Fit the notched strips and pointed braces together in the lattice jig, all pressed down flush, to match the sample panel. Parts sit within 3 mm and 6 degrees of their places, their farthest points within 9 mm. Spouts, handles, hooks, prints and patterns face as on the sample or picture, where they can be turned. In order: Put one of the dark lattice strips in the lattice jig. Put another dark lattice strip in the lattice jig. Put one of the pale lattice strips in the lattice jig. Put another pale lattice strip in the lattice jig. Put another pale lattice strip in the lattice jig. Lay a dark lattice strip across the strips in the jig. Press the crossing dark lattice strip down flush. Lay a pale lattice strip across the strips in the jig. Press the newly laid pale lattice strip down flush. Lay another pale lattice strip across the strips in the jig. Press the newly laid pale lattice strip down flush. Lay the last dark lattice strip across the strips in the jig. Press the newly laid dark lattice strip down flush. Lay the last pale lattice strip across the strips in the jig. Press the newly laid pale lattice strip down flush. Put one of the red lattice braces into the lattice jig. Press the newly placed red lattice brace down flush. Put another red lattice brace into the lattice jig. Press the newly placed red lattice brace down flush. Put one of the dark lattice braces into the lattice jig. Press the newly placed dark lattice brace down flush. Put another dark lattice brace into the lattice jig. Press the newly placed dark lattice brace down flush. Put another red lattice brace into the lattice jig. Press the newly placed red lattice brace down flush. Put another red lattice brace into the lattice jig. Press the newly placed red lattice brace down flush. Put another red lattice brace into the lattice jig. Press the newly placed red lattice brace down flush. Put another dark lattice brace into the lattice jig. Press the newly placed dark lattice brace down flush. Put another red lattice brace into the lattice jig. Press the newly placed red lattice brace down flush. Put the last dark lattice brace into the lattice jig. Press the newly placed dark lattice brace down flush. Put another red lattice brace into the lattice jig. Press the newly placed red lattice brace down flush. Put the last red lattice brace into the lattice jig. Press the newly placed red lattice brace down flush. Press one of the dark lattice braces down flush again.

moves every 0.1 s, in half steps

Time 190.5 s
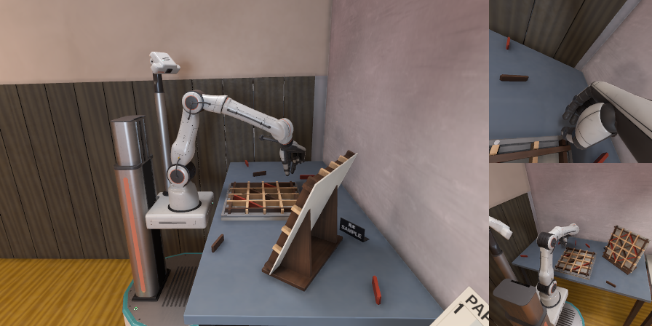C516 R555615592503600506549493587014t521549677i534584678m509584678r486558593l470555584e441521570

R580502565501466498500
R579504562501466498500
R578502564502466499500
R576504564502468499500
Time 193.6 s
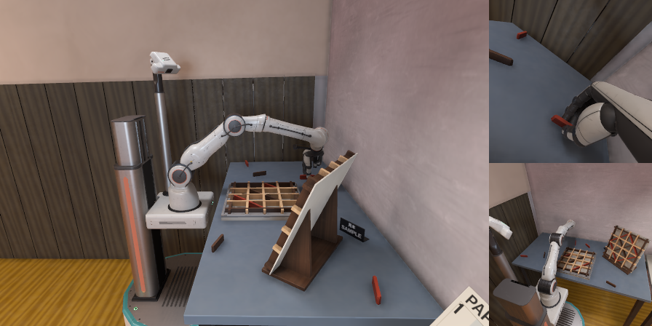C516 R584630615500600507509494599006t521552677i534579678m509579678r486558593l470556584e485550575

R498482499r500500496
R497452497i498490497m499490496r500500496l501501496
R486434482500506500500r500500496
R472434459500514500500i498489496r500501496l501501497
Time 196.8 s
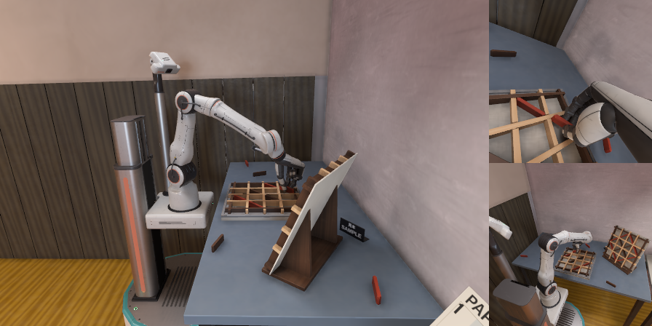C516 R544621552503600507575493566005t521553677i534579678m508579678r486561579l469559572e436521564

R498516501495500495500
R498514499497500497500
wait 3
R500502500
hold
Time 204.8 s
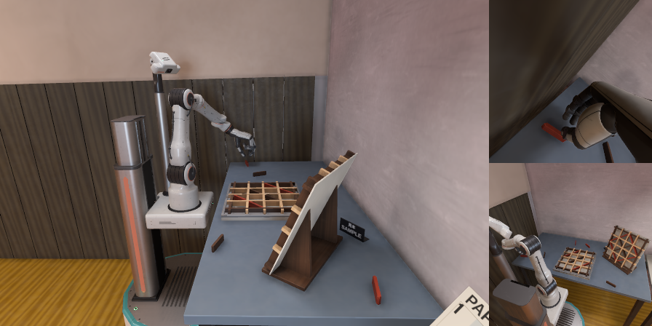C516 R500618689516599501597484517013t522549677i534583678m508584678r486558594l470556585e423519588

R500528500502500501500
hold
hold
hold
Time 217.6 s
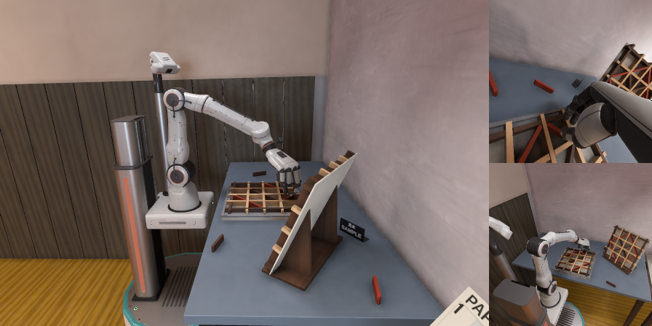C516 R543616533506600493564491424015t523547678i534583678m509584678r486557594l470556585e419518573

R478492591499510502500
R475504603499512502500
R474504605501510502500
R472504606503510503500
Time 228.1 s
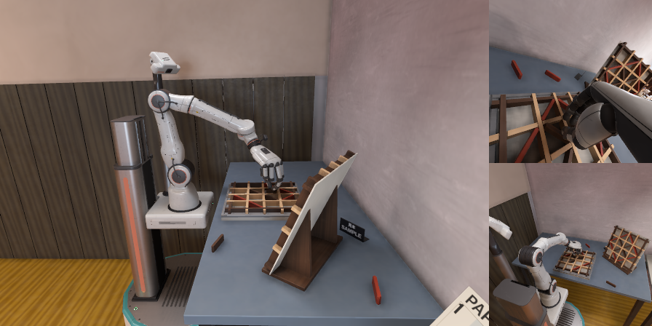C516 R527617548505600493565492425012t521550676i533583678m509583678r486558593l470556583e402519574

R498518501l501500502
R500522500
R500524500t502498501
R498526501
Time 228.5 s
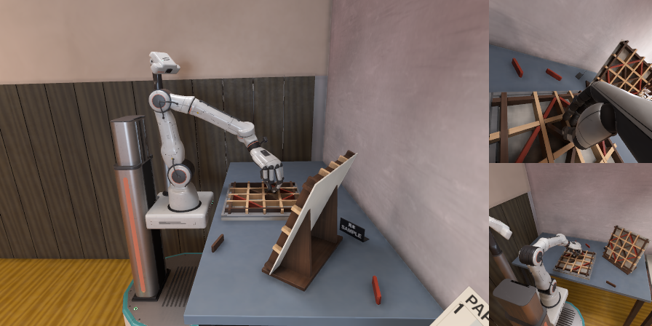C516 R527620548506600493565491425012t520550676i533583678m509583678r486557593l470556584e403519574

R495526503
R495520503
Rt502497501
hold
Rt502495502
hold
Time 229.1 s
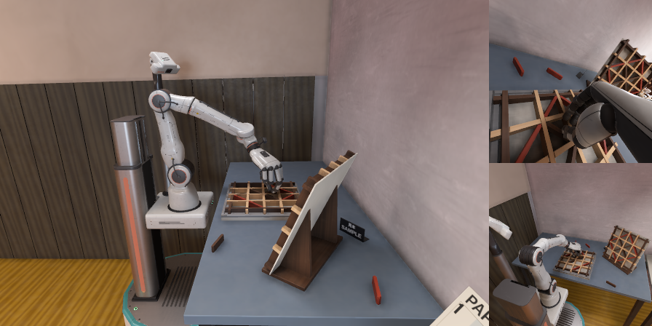C516 R527621549506600494566492425010t521552676i533583678m509583678r486557593l470556584e403519574

R500508500t502494502
R501498498t502493502
R510480503498502499500
R521464506498504499500
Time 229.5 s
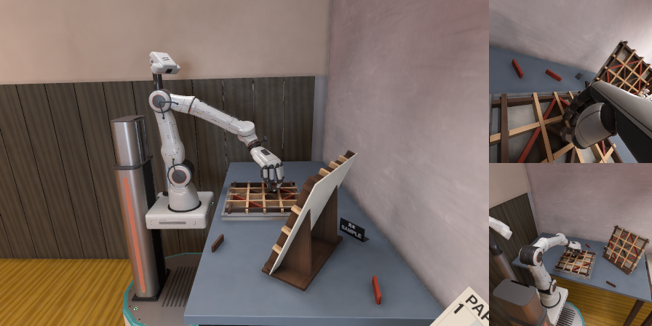C516 R528618549506600493565491424016t523546678i533583678m509583678r486557593l470556584e403519574

R548470515499510502500t499502499
R577488523499518502500t498503499
R594502527500522500500
R596504528500522500500t499502500
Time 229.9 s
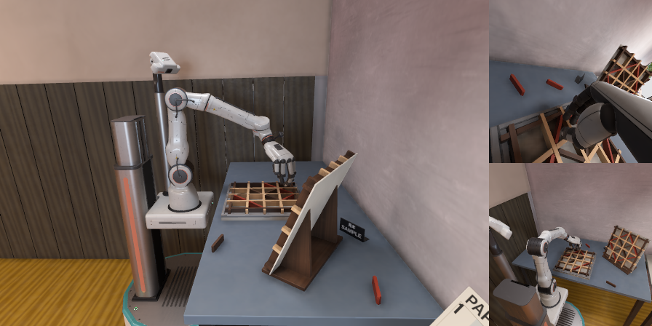C516 R545615554504600492554492416014t521548677i533583678m509583678r486557593l470556584e420518574

R595504525502520501500
R595502525502520499500
R594502527501520498500
R594502527501520498500
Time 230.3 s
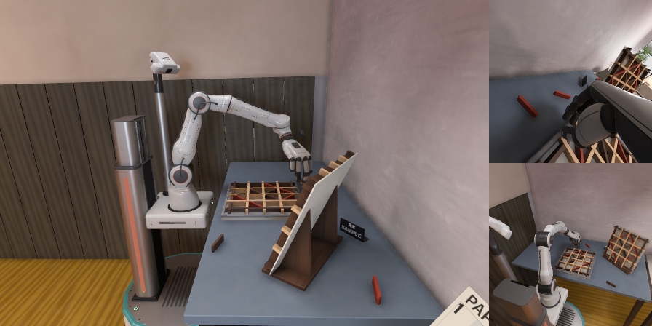C516 R565615559502600493540492409013t521549677i533583678m509583678r486557593l470556584e445523578

R596504528501520498500
R597502526501520498500
R593504525501520498500
R583510522501518498500
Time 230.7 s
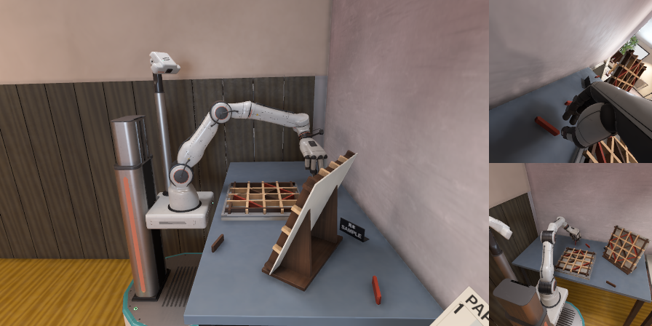C516 R586616565501600493525493403013t521549677i533583678m509583678r486557593l470556584e468535583

R558526515501512498500
R525540507
R506530502
R500512500501500498500
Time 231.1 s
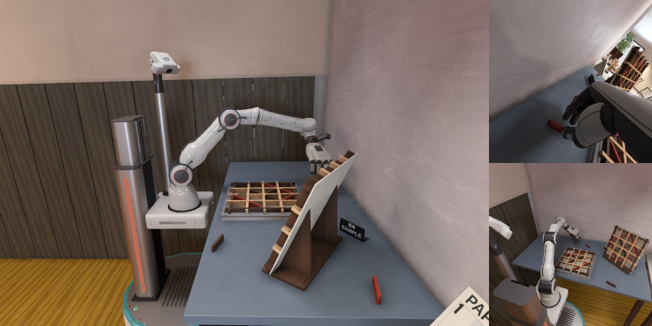C516 R591622567501600492521493403013t521550677i533583678m509583678r486557593l470556584e478543585

hold
hold
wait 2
R496498499
hold
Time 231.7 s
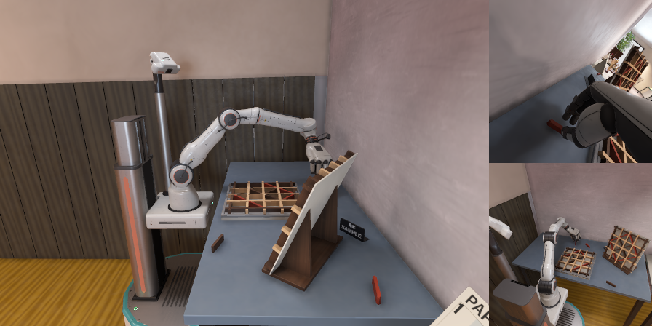C516 R591622567501600493521493402013t521550677i533583678m509583678r486557593l470556584e478543585

hold
hold
R498514499
R498524499
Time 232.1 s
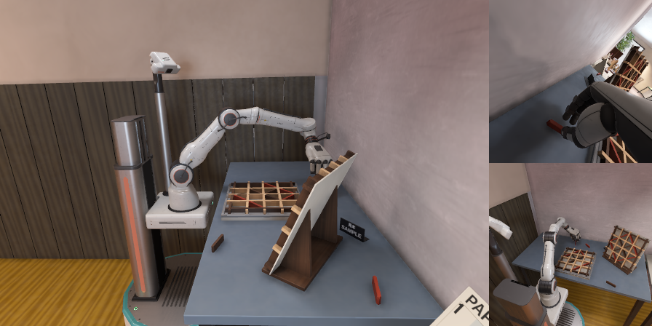C516 R591622566501600493521493402013t521550677i533583678m509583678r486557593l470556584e478543585

R499530498
R501528498
R498526499
R498522499
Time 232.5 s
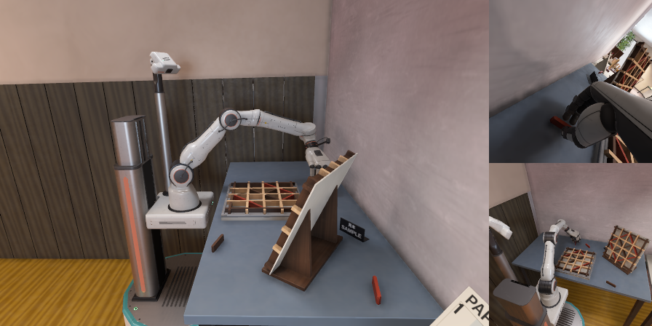C516 R591628566501600493521493402013t521550677i533583678m509583678r486557593l470556584e479544585

R498512499
hold
hold
hold
Rt500504500i500497500m500497500
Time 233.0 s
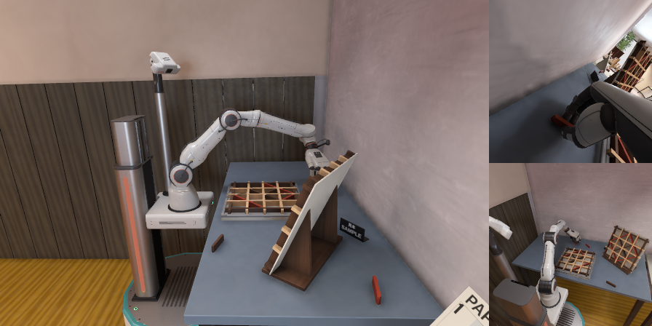C516 R591630566501600493521493402013t521550677i533583678m509583678r486557593l470556584e479544585

Rt500506500i500495500m500495500
R500502500t500506500i500495500m500495500
Rt500503499i500499500m500499500
Rt501511496i499497498m500497498r500500498l500500499
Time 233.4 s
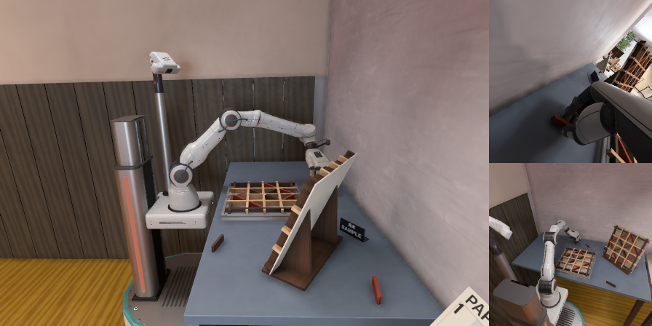C516 R591630566501600493521493402007t521552678i534580679m509580679r486557593l470556584e479544585

Rt502518494i499493497m499493496r500500496l500500496
R498496499t502522492i498490496m499490495r500500496l501500496
R496468499r500500496l501501496
R491440494501498498500r500500496l501501497
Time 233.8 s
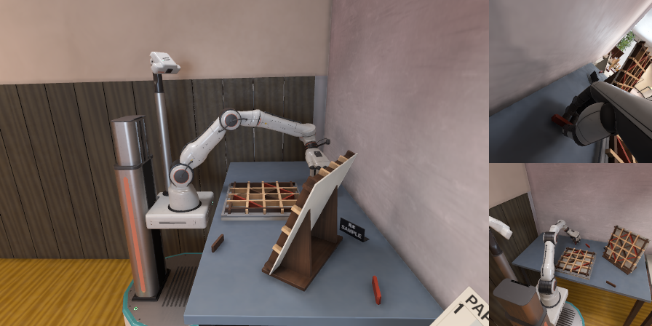C516 R591627566501600493521493402005t521554677i534580678m509580678r486557589l470556580e478544585

R469430477501492498500i498489496r500500496l501501497
R443440458500488500500r499501496l500501497
R424466445500484500500r499501496l500501497
R414490436501482498500
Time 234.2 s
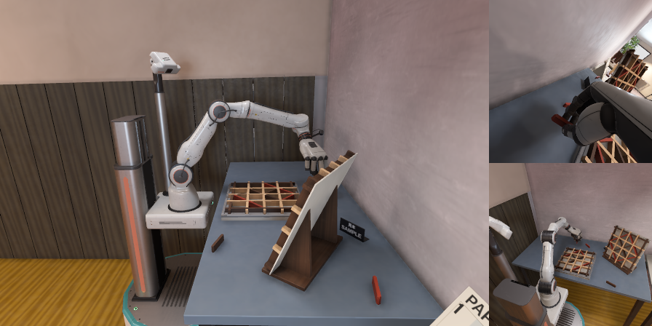C516 R581615559502600493529493405005t521554677i534580678m509580678r486558584l470558576e464532580

R410500435501482498500r500501497l500501497
R410500435501482498500
R410500435500482500500
R410502435500482500500r500502498l500501499
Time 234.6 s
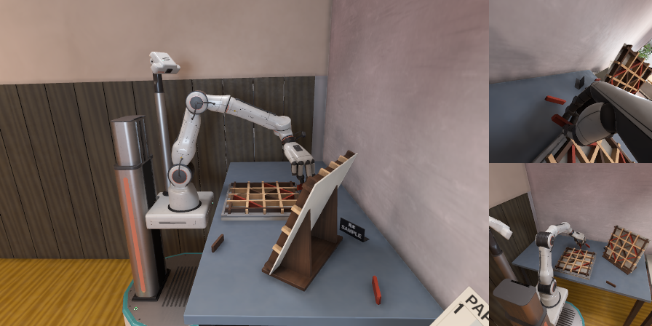C516 R564615546505600494541493409005t521554677i534580678m509580678r486558581l469559573e441521574

R412502435500484500500
R412502435500484500500
R410500435500482500500t502520493r499502499
R412500435500482500500
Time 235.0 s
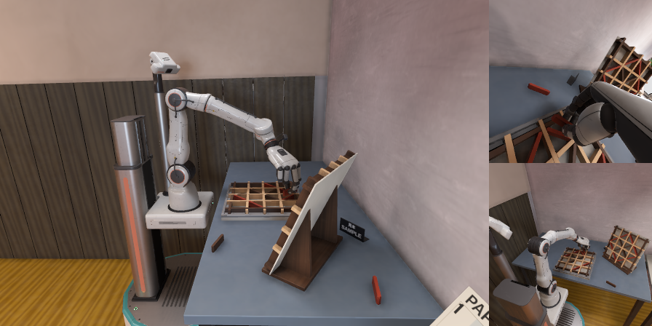C516 R542615531506600496555493417005t521554677i534580678m509580678r486560579l469560572e420518573

R412500435500482500500
R420502442500484500500
R441512455500488500500
R464522472500494500500
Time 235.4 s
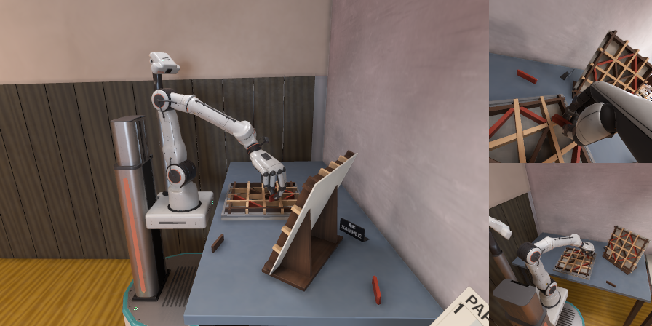C516 R527615519508600498564493423005t521554677i534580678m509580678r485561579l469560572e405519579

R483518487
R495508497498500501500
hold
hold
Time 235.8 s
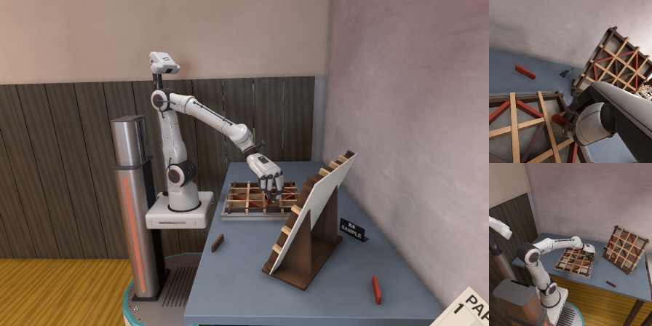C516 R524618517507600498566493425005t521554677i534580678m509580678r485561579l469560572e405519579

hold
hold
hold
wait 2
R499506502
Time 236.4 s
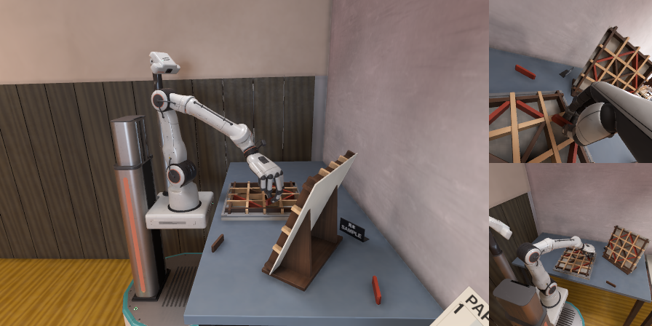C516 R524618517507600497565493425005t521554677i534580678m509580678r485561579l469560572e405519579

R499510502501500498500
R499512502501500496500
R498512499501500496500
R497508497
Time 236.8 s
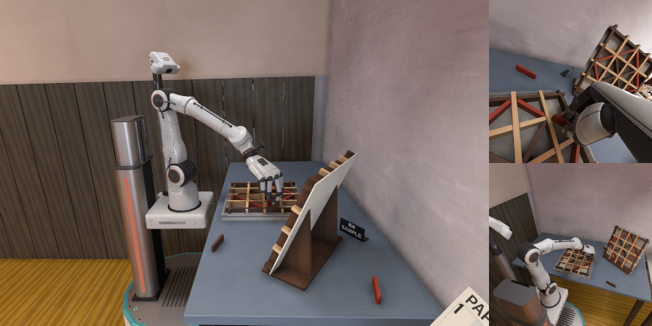C516 R524620517509600498565492425005t521554677i534580678m509580678r485561579l469560572e405519579

R497506497
R500508500497500503500
R503510503494500509500
R503512503494500507500
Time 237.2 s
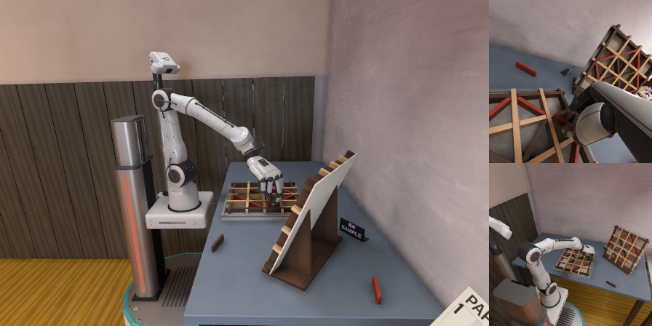C516 R523621517506600495566492425005t521554677i534580678m509580678r485561579l469560572e406519578

R503514503495500505500
R501514502
hold
hold
hold
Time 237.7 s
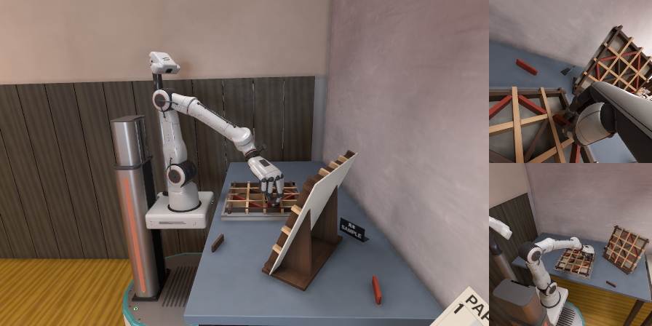C516 R524622517505600493566492425005t521554677i534580678m509580677r485561579l469560572e407519578

R500502500
hold
hold
hold
R500502500
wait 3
Rt502514495i499493497m500493497
Rt500504499i500498499m500498499
Rt500499500i500501500m500501500
Rt500499500i500501500m500502500r501500500l499500500
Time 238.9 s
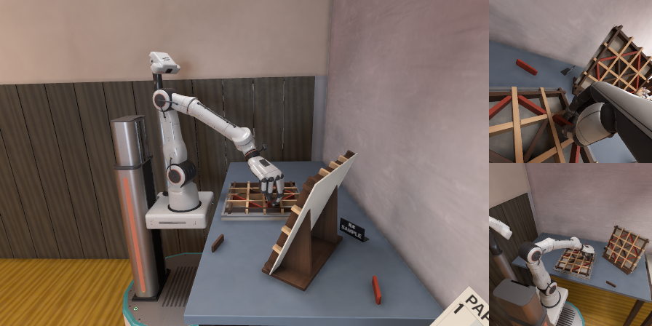C516 R524622517504600493566492425009t521552677i534581678m509582678r486561579l468560572e407519578

Rt500499500i500502500m500502500
Rt500498500i500502500m500502500
Ri500502500
Rr499500500l501500500
R500498500t500499500r499500504l501500502
R500486500r499498506l501498504
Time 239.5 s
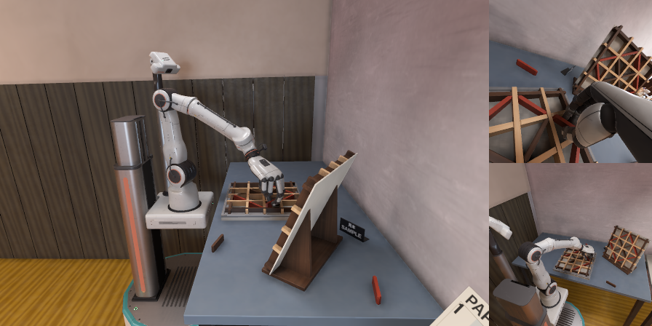C516 R524621517504600493566492425013t521550677i534584678m509584678r486561581l468560573e407519578

R499474498r500497510l502496508
R500470494501500498500l501498505
R503476488r500501505l502497505
R508488477r500500503l501498504
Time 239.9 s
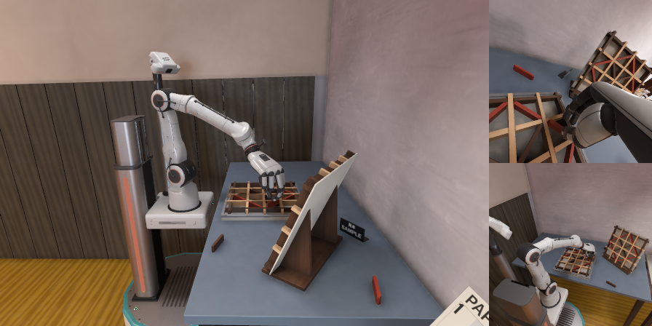C516 R524615515505600494566492425013t521549677i534584678m509584678r486559590l470555581e405519579

R512502472r500500503
R507514481r500499502l500500502
R502518494r500499502
R498520501498500499500l500501501
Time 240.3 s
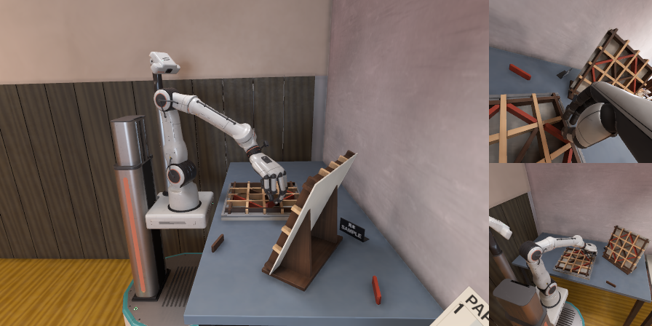C516 R526617512505600494566492425013t521549677i534584678m509584678r486558593l470555584e409519578

R498524501
R498526501t501500499
R498526501
R498528501t502499500
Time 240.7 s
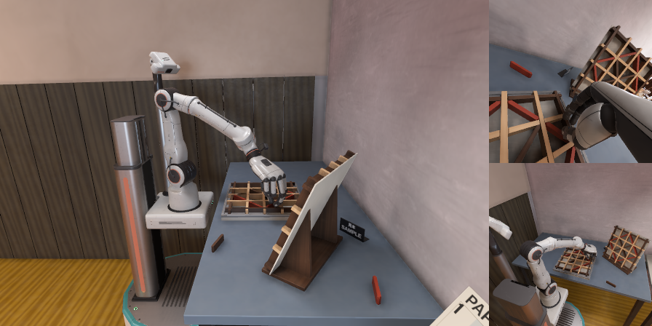C516 R525621512505600493566492425012t520550676i534584678m509584678r486557594l469555584e410518577

R497526503
R497520503
hold
Rt502496502
Rt502495502
R498516499t503494502
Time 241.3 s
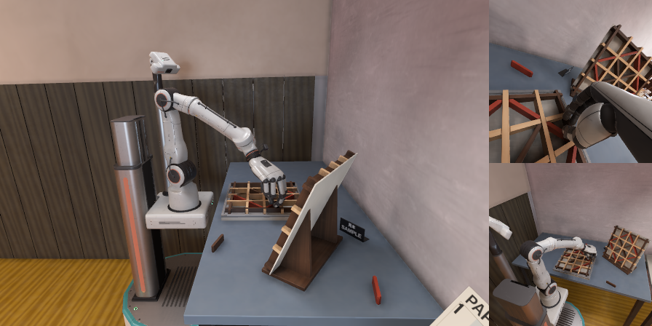C516 R525621513505600494566492425010t520552676i534584678m509584678r486557594l469555584e410518577

R498506499
R497492497t503493502
R487474486498496499500t502493502
R476462475500492500500t499499500
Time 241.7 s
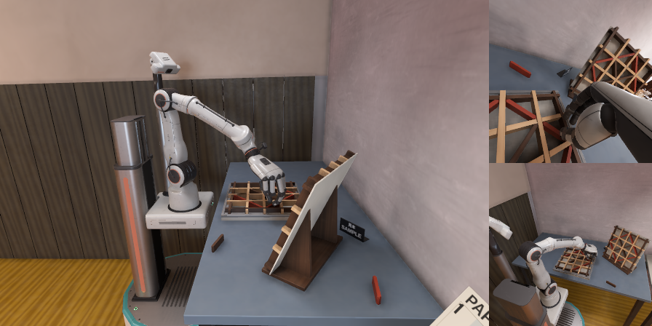C516 R523617511505600493567492427017t523546678i534584678m509584678r486557594l470555584e408519578

R461474461500490500500t498503499
R449494451500488500500
R444502446500488500500
R446502446500488500500
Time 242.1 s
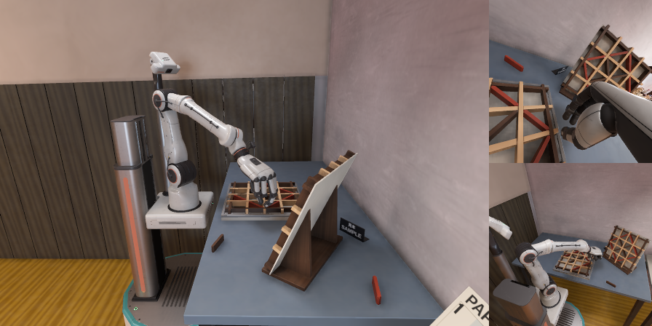C516 R513615500506600495574492433014t522549677i534584678m509584678r486557594l470555584e405519583

R449502449500488500500
R448502447499488502500
R446502446499486502500
R443502443499486502500
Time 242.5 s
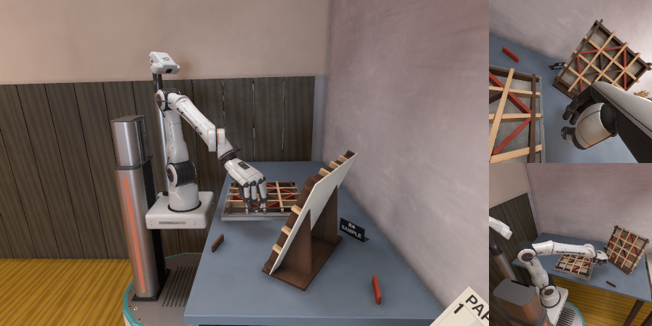C516 R501615489506600496580493440014t522549677i534584678m509584678r486557594l470555584e408519585

R440502438499486502500
R431502432499482502500
R423502424499480502500
R420504421499480502500
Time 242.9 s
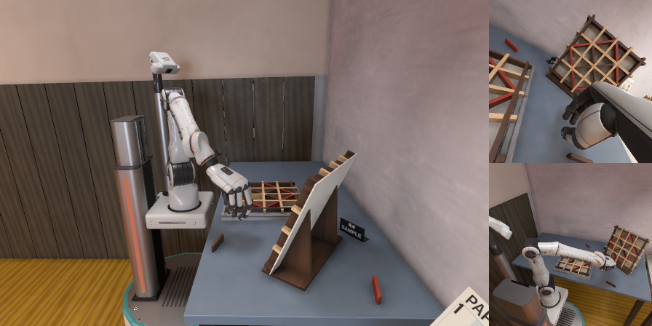C516 R486615474506600497587493451014t521549677i534584678m509584678r486557594l470555584e415518580

R420506419499480502500
R422506421499482502500
R435514435499484504500
R458536462
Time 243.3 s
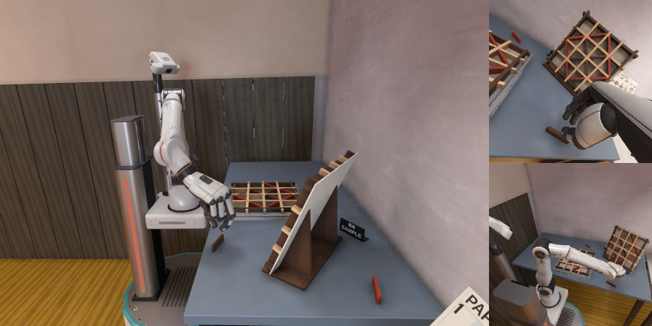C516 R471617459507600498593493463014t521549677i534584678m509584678r486557594l469555584e419519565

R485546486
R498532499499500502500
hold
hold
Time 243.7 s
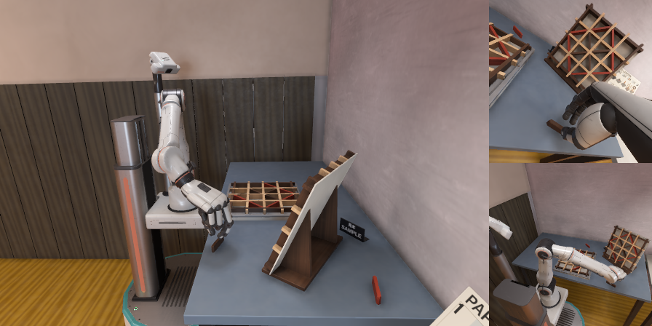C516 R470622458506600498593494463014t521549677i534584678m509584678r486557594l470555584e419519561

hold
hold
R500514500
R500524500
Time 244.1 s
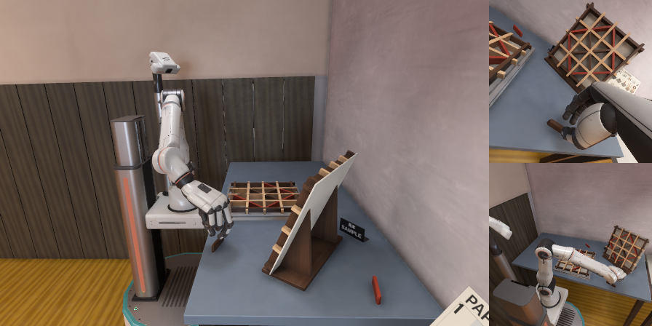C516 R470623458506600498593494463014t521549677i534584678m509584678r486557594l470555584e419519560

R499532502
R499530502
R500528500
R500522500
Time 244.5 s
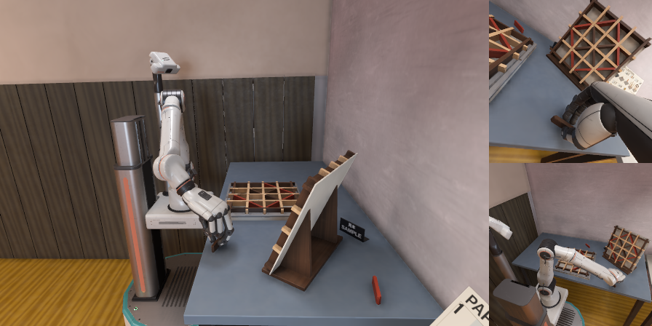C516 R470629458506600498593494463014t521549677i534584678m509584678r486557594l470555584e420520558

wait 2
R500502500
hold
Rt500502500i500498500m500497500
Rt500505500i500496500m500495500
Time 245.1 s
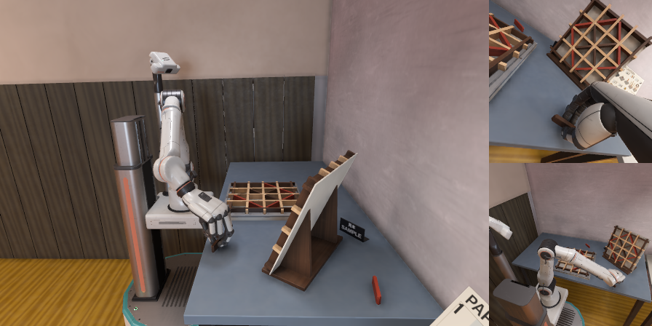C516 R470630458506600498593494463014t521549677i534584678m509584678r486557594l470555584e420520557

Ri500496500m500495500
Rt500502500i500496500m500495500
Rt500504499i499499500m500498499
Rt501512496i498496498m499495497r500500497l501501497
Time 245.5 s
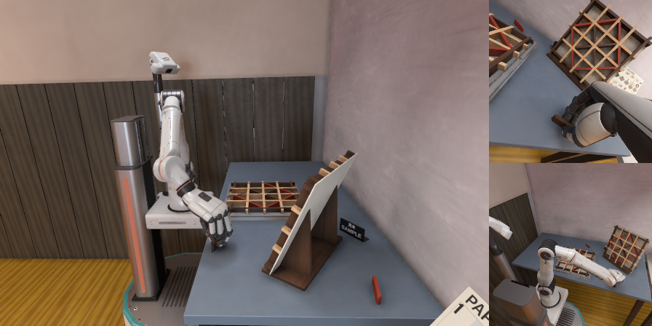C516 R470630458506600498593494463008t521551677i534580678m509579679r486557594l470555584e420520557

Rt502519493i498493497m499493496r500500496l501501496
Rt502520493i498491497m499491496r500500496
Rr500500496l501501496
Rr500500496
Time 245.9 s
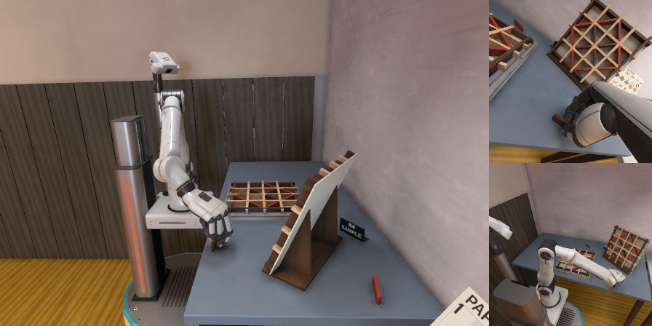C516 R470630458506600498593494463005t522553676i533580678m509579678r486557589l470556580e420520557

Rr500500496l501501497
Rr500501496l500501497
hold
Rt501519494r500501496l500501497
